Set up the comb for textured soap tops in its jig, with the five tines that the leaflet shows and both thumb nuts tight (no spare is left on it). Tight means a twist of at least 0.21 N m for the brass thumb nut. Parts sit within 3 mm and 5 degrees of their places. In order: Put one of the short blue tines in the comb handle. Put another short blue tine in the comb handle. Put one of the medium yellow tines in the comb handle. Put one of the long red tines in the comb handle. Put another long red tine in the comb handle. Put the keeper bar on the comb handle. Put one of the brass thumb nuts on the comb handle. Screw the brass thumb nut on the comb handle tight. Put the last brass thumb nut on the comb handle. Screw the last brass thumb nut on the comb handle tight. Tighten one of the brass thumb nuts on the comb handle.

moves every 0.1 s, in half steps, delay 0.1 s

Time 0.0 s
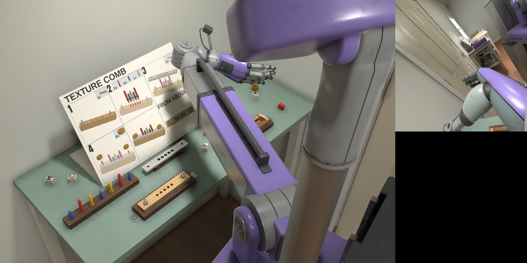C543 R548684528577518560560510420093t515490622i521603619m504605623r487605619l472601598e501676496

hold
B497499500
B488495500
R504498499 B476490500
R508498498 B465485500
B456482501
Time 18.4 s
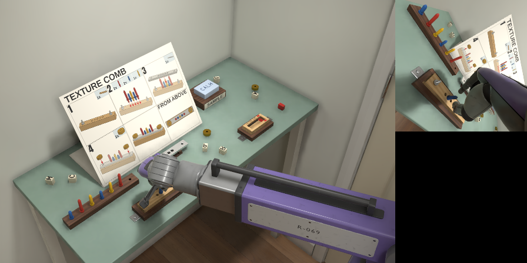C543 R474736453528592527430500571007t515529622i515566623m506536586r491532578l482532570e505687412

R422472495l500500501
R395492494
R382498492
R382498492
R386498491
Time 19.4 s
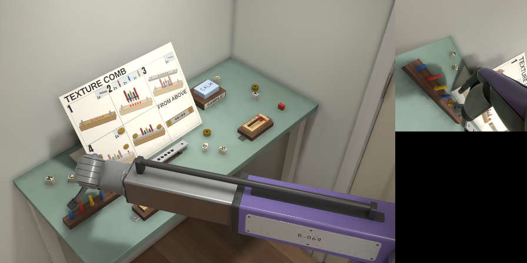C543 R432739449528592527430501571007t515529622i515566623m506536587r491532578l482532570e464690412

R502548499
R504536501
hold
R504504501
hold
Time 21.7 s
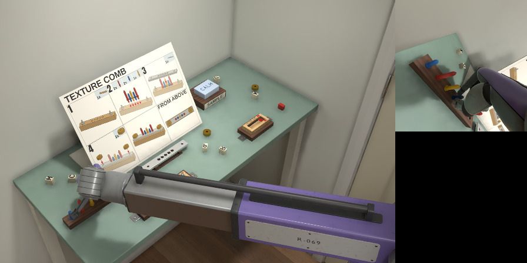C543 R432746450528592527430500571000t515539622i516563622m506537587r491532578l482532570e465696412

Rt500504500i500498500
Rt500505500i501496499
Ri501495499
Rt500503498i500499500
Rt500507497i500497500m500498497r500499497l501500498
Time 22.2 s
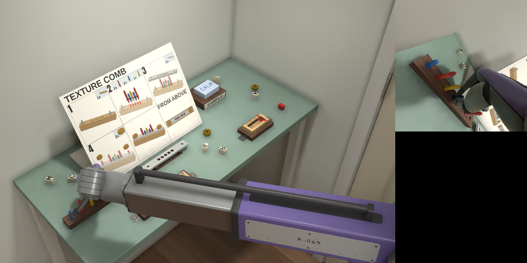C543 R432746450528592527430500571000t515539623i516560622m506537587r491532578l482532570e465696412

Rm500498496r500499496l501499497
Rt500506498m500498496r500499496l501499496
Ri500496499m500498496r500499496l501499497
Rm500498496r500499496l501500497
Rm500498496r500499496
Rt500507498m500498496
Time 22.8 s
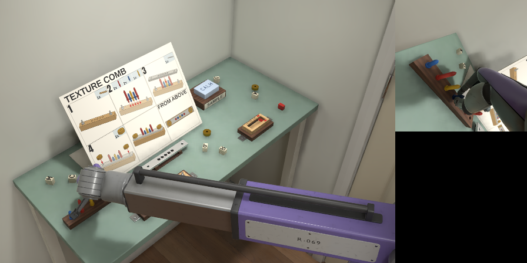C543 R432747450528592527430500571000t515540622i516560622m506536584r492530572l483531564e465696412

R502490501
R502476501m501498496r500500498
R504462499
R504452499
R509438502
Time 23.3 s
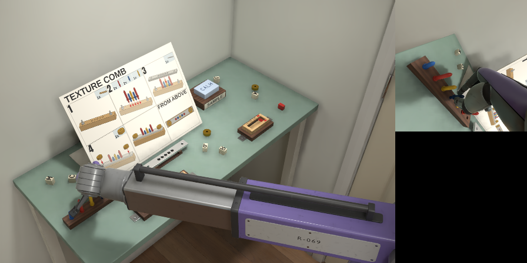C543 R432742450528592527430500571000t515540623i516560622m507535582r492530571l483531563e465691412

R518426504
R543432507
R576458513
R602482519t500507497m500499496r500500498l501500500
R610494519i501495499r500500497
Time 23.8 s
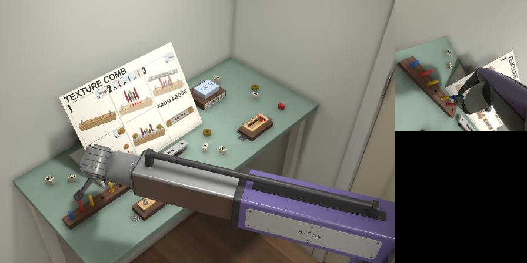C543 R442729451528592527430500571000t515540623i516560622m507535582r492530571l483531563e477681413

R612496518t501508497m500499496l501500499
R615498520i501493498m500499496r500500496l501500499
R613500520t500507497l501500499
R604502518502500499500m500499497r500500497l501500499
R587514515i501494499m500499497
